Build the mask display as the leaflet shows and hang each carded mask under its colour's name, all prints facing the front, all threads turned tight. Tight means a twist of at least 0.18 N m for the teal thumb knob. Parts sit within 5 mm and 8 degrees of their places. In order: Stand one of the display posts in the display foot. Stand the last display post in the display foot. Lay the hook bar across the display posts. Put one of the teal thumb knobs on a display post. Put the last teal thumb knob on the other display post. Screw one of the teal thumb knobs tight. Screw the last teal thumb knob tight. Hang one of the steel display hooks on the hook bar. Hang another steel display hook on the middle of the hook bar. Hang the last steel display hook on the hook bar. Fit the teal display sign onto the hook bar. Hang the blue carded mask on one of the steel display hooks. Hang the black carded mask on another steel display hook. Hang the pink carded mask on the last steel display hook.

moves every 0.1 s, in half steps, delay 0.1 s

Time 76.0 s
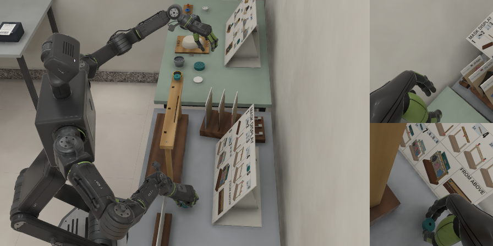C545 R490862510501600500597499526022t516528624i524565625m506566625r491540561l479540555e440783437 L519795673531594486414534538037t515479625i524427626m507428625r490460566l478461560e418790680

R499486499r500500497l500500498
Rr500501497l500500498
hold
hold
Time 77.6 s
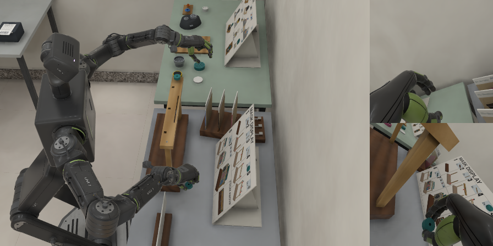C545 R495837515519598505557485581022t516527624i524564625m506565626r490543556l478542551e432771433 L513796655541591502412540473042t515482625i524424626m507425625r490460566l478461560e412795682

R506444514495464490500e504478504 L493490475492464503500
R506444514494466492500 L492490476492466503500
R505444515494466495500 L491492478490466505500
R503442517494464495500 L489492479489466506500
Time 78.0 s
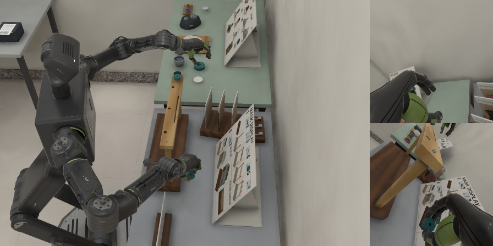C545 R497825518523597506533486593022t516527624i524564625m506565626r490543556l478542551e434766434 L512794650537593505422534448042t515482625i524424626m507425625r490460566l478461560e421796676

R501440520493464496500 L488490478490466507500
R498440520491464497500 L488490478490466507500
R495442520492464500500 L486492479492466506500
R494444521492464500500 L484492477490466507500e540480472
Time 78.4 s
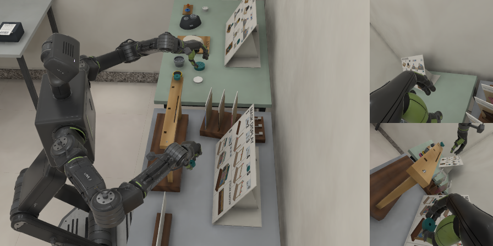C545 R497813523523597507507491599022t516527624i524564625m506565626r490543556l478542551e439763438 L509793646531595507437526427042t515482625i524424626m507425625r490460566l478461560e431795669

R489448520492466503500 L482490475492468509500e525428496
R487450520492468503500e529474530 L481490480492470509500e509384517
R481452521492466506500e530474533 L477492484492466509500e499370510
R477452522492466506500e531476534 L474494484489466509500e500378494
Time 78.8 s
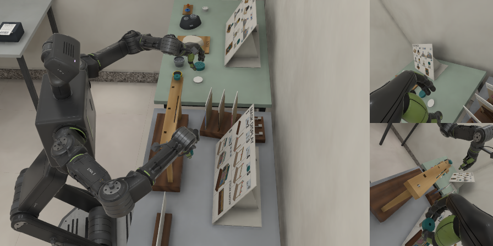C545 R494802527519598506481497598022t516528624i524564625m506565626r490543556l478542551e445758444 L505792641523597508455518412042t515482625i524424626m507425625r490460566l478461560e434774670

R474460522493466507500t500511497e528480534 L472494483489466509500e502396483
R472464521492466509500 L472494480490466507500e505410474
R467466521493466510500 L470496480492466509500e504420469
R461470521493466510500 L468494481490466510500e503430467
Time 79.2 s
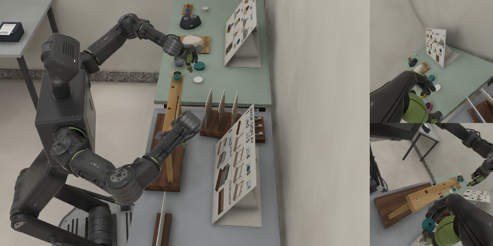C545 R487793532510599505453500588022t516528624i524564625m506565626r490543556l478542551e451753451 L498792636514599506481509402042t515482625i524424626m507425625r490460566l478461560e434754665

R457476520493466510500 L465496479490466510500e504440466
R453480519495468512500 L462496479493466510500e504446466
R454492517496470510500 L460498479493466510500e503452467
R458504516497472509500 L458498478493466510500e500460470
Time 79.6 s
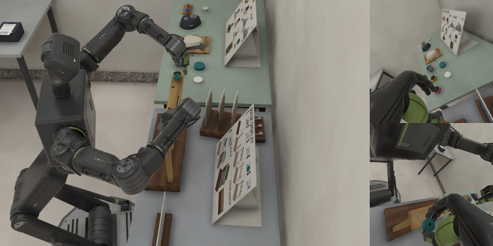C545 R478790536503600503436500576022t516528624i524564625m506565626r490543556l478542551e455751457 L491791632506600504504504400042t515482625i524424626m507425625r490460566l478461560e434742659

R471520511497482506500 L460500479493468510500e500466473
R487530505 L465500482495472509500e499474477
R497522500 L477498487495482506500e501486487
R499508499501500501500 L490498496497494503500
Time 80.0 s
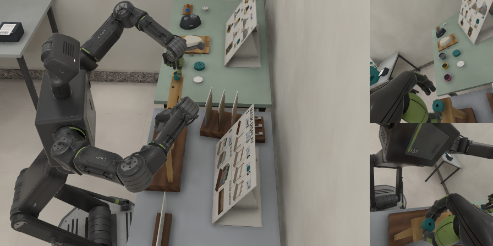C545 R475795537500600502430499571022t516528624i524564625m506565626r490543556l478542551e456753459 L484792628500600500524500403042t515482625i524424626m507425625r490460566l478461560e434736654

L497498500
hold
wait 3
L496500502
hold
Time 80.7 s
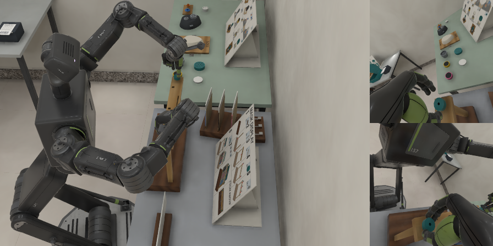C545 R475795537500600502429498571022t516528624i524564625m506565626r490543556l478542551e456753458 L484792628500600500524500403042t515482625i524424626m507425625r490460566l478461560e434736654

hold
hold
R497504500
R497508500
R497510500
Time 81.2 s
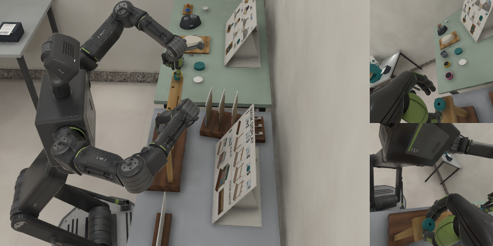C545 R475796537500600502429498571022t516528624i524564625m506565626r490543556l478542551e457754458 L483792629500600500524500403042t515482625i524424626m507425625r490460566l478461560e434736655

R497510500
R497506500
R497502500500508500500
R497500500500544500500t500512497m500492497
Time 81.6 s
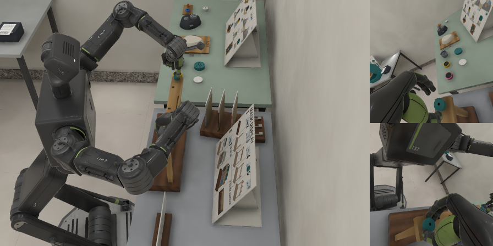C545 R475798537500600502430498571022t516528624i524564625m506565626r490543556l478542551e456754458 L483792629500600500524500403042t515482625i524424626m507425625r490460566l478461560e434736655

R499500499499582499500i499495499e451490444
R497500497500600497500t502514496i499494498 L499498499
R496500499501598499500e441480448
R497500500503562500500
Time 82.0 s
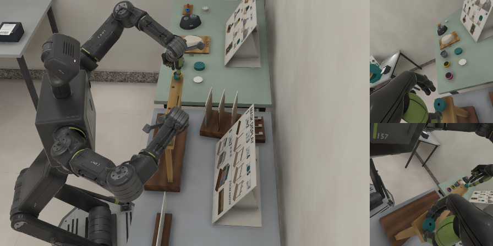C545 R475798537502600501491499600022t515528624i524564625m506565625r490543556l478542551e445751446 L483792629500600500524500403042t515482625i524424626m507425625r490460566l478461560e434736655

R499498501503522500500
hold
hold
hold
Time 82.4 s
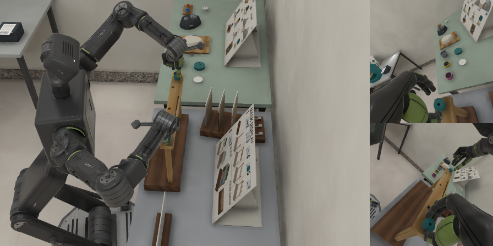C545 R475798537502600503500497600022t515528624i524564625m506565625r490543556l478542551e443751445 L484792629499600500524500403042t515482625i524424626m507425625r490460566l478461560e434736654

L494510497e500494494
L494524497e500488489
L497528497e499486486
L499524499t500494500i500506500m500505500e501488487
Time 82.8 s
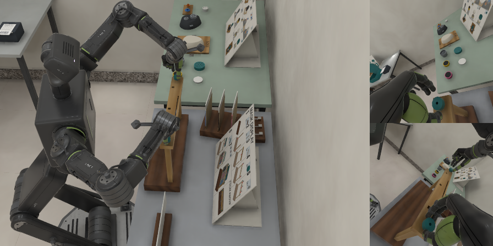C545 R475798537502600503500497600022t515528624i524564625m506565625r490543556l478542551e443751445 L483796628499600500524500403042t515482625i524424626m507425625r490460566l478461560e434734653

L497514500e501492493
L499504501t500494500i500506500m500505500
Lt500495500i500506500m500505500
Lt500496500i500506500m500505500
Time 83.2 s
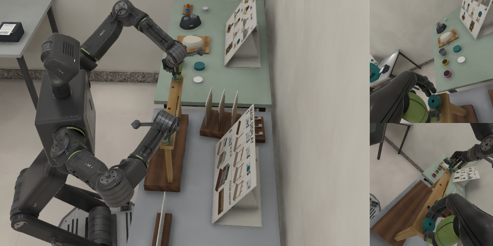C545 R475798537502600503500497600022t515528624i524564625m506565625r490543556l478542551e443751445 L483799628499600500524500403030t515476625i524431626m507430625r490460566l478461560e434733652

L497498500t500495500i500506500m500505500
Lt500500499i500507500m500505500
Lt500497499i500503499m500501499
Lt501490497i499504498m499503498r500500498l500499499
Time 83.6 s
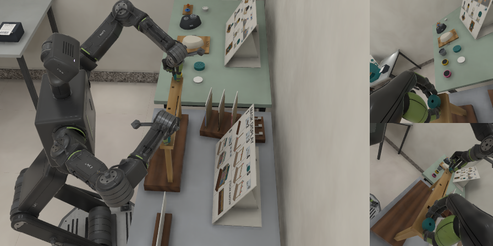C545 R475798537502600503500497600022t515528624i524564625m506565625r490543556l478542551e443751445 L483799628499600500524500403024t515475625i524437626m507435626r490460566l478461560e434733652

Lt501483496i499505498m499504498r500500497l501500497
Lt501483496i499506498m500506498r500500497l501499497
Rt502514497m499491497 Lt501485497i499507498m500506498r500500497
Lr500500497l501499498
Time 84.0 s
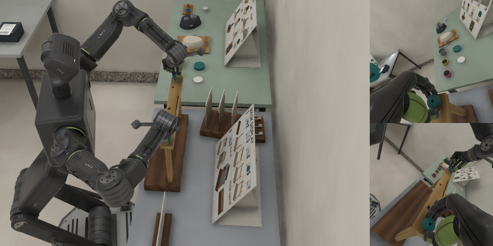C545 R475798537502600503500497600022t515528624i524564625m506565625r490543556l478542551e443751445 L483799628499600500524500403022t515472624i524436626m506435625r490460563l479461557e434733652

Lr500500497l500500498
Lr500500497l500500498
R499500501
R499500501500506500500 L497498500500506500500r500499497l500499498
